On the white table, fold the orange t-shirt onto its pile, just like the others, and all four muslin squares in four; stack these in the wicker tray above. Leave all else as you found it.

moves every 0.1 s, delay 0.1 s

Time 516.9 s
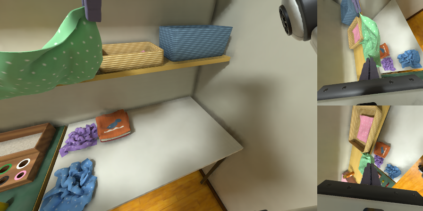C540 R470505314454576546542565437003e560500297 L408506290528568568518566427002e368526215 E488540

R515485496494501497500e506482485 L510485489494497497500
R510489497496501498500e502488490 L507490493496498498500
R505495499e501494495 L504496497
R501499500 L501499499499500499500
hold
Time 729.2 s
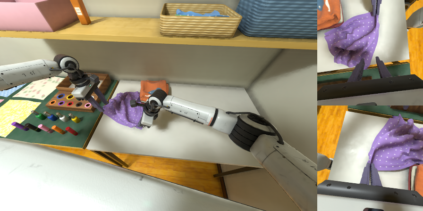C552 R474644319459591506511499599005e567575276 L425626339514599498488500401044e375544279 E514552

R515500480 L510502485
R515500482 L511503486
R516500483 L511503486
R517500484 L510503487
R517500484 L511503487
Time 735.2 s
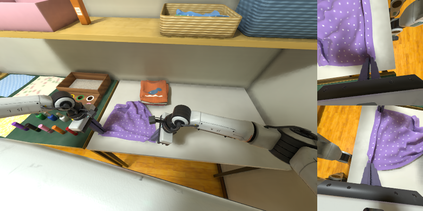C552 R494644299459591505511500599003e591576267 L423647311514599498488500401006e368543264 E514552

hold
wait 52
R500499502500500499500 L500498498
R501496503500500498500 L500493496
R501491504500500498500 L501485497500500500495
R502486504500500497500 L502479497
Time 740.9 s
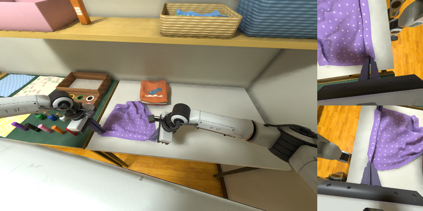C552 R494643300461592505511500599003e590575268 L423644309514599498488500401005e368542263 E514552

R505480503501500497500 L506475498501500499500
R510475503502500496500 L511471500502500498500
R516469502503500496500 L517468501503500498500
R521465501502500496500 L521466501503500498500
R524464501502500496500 L524465502503500498500
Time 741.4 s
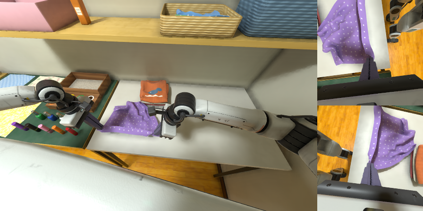C552 R500629301467594508511495599003e593568271 L429629309516599502488504401003e367539258 E514552

R525465501503500497500 L525466502503500498500
R526466501504500497500 L526467502503500498500
R527466500504500497500 L527467502504500498500
R529466500504501498500 L529466501504500498500
R530467501504501498500 L531466501504500498500
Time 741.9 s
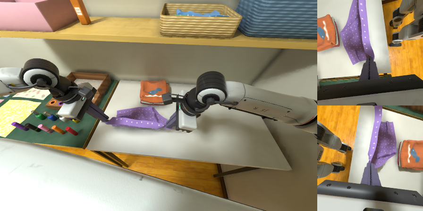C552 R513611301472595514511488599003e603556269 L441611310519598508488511401003e367539261 E514552

R531467502504500497500 L532467501504500498500
R532467502504500497500 L532467501505501498500
R532467501504500498500 L531467502505501498500
R532467501505500498500 L532467502505500498500
R533467503506500498500 L534466503506500498500e519483531
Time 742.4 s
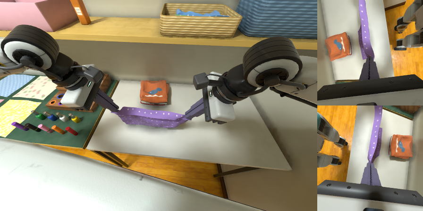C552 R532590302476594524511478597003e615546260 L461590310523596518488521403003e373539275 E514552

R535466504507500498500 L535466503507501498500
R536465504507500498500 L535465504508501498500
R535467504507500498500 L534467504507500497500
R532470505507501498500 L532470505507500497500
R529472506508501498500 L529473507508501498500
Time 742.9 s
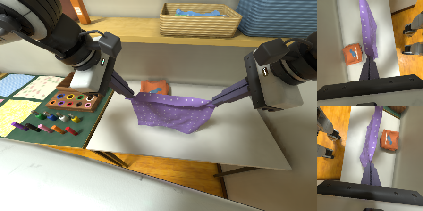C552 R550573303479591535510467594003e626538246 L478573312526592529489533406002e387530293 E514552

R525476509509500499500 L526476510509501498500
R521481513509500499500 L522480513510500498500
R519484516509500499500 L519483516510500498500
R516485518510500499500 L516486518510500499500
R512490516508501499500 L512490516508500499500e509493504
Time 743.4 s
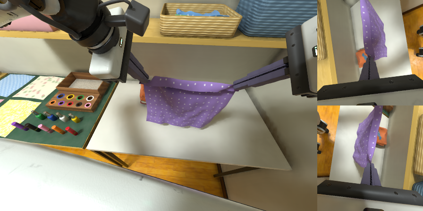C552 R564560310481584551510450586003e631536236 L492560319530584545490550414002e400523302 E514552

R507494512506501499500 L507494511505500499500
R503497506 L503497506503500499500
hold
R500500500
hold
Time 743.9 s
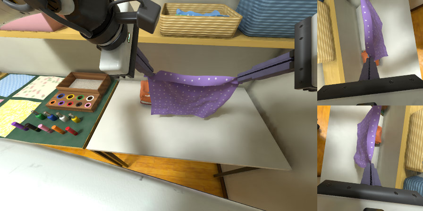C552 R567557314483580557510444582003e631536234 L495558323530581551490556417002e403521303 E514552

hold
hold
hold
hold
hold
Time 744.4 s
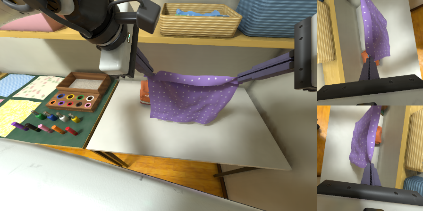C552 R567557314483580557510444582003e631536234 L495558323530581551490556417002e403521303 E514552

hold
hold
hold
hold
hold
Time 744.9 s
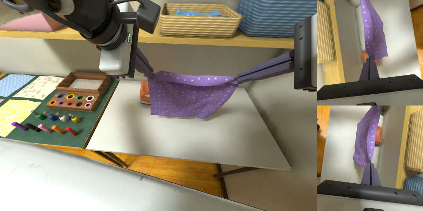C552 R567557314483580557510444582003e631536234 L495558323530581551490556417002e403521303 E514552

hold
hold
hold
hold
hold
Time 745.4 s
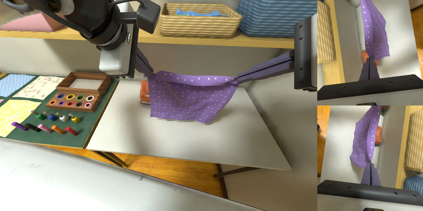C552 R567557314483580557510444582003e631536234 L495558323530581551490556417002e403521303 E514552

hold
hold
hold
hold
hold
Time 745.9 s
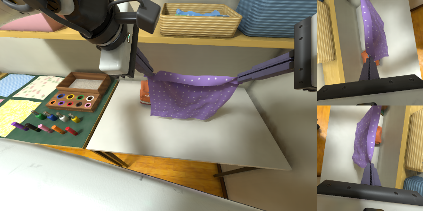C552 R567557314483580557510444582003e631536234 L495558323530581551490556417002e403521303 E514552

hold
hold
hold
hold
hold
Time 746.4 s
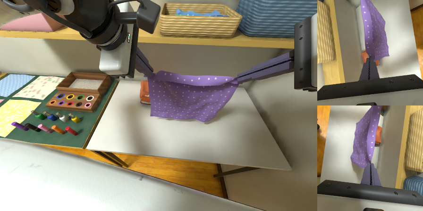C552 R567557314483580557510444582003e631536234 L495558323530581551490556417002e403521303 E514552

hold
hold
hold
hold
hold
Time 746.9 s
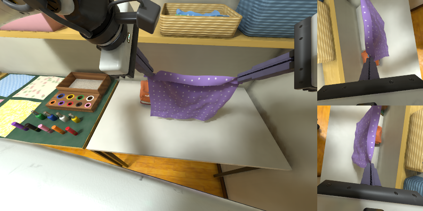C552 R567557314483580557510444582003e631536234 L495558323530581551490556417002e403521303 E514552

R501500508502500500500 L500500508502500500500
R502501517505500500500 L501500516505500500500
R502502524508500499500 L502502523508500499500
R503502527510500499500 L503503528510500499500
R502503528510500499500 L503503528510500499500
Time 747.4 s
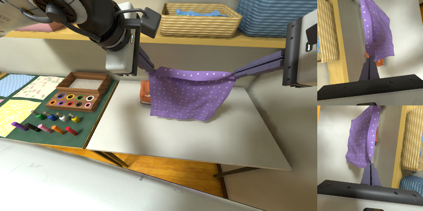C552 R568558321483577562509438578003e631538235 L496558329531577556491561421002e403523303 E514552

R502503528510500499500e500506500 L503504527510500499500
R503505527509500499500 L503506528509500499500
R504507526509500499500 L503507527508500499500
R502509522509500499500 L502508522508500499500
R502510516508500499500 L501510515508500499500
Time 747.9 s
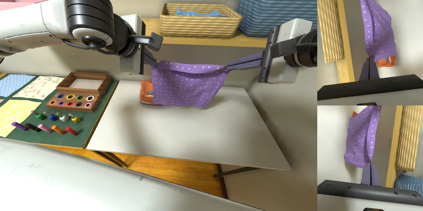C552 R569561336484565574508426567003e630542236 L498561345532566568492574433002e402528304 E514552

R501511508 L501512508
R500513503 L501514503
R500515500 L500515500
R500516498499500501500 L500516498499500500500
R500517493497500501500 L499517493497500500500e497502499
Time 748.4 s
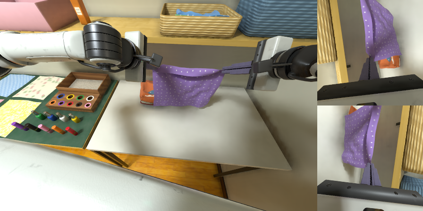C552 R570568341485560579507421561003e630547235 L498568349533561573493578438002e402533304 E514552

R499519488495500501500 L498518488495500500500
R498521485493500500500 L498520484493500501500
R498523483492500500500 L498523482492500501500
R498524481492500501500 L498524481492500501500
R498525479492500501500 L498525479492500501500
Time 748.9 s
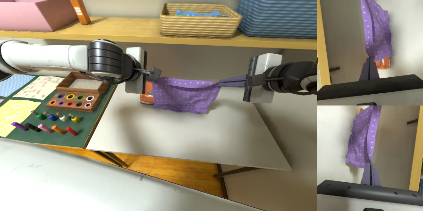C552 R569580333484568571508429570003e631549233 L497580341532569565492570429002e401536304 E514552

R498525478492500501500 L498525478492500501500
R498525478491500501500 L498526477491500501500
R497525477490500501500 L497525477490500501500
R497526476490500501500 L497525477490500501500
R498525476490500501500 L498525476490500501500
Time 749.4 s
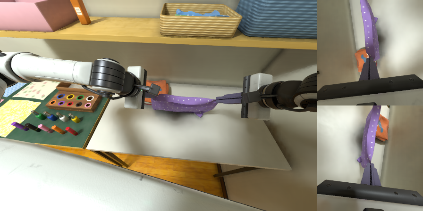C552 R567594321482579559510442581003e632551228 L496594329530579553491558419002e401540304 E514552

R498525476490500501500 L498525475490500501500
R497525476490500501500e501500495 L497525476490501501500e500506500
R497525476491500501500 L497525476491501501500e500506499
R498524476491500501500 L497524475491500501500
R498524475490500501500 L498524475490500501500
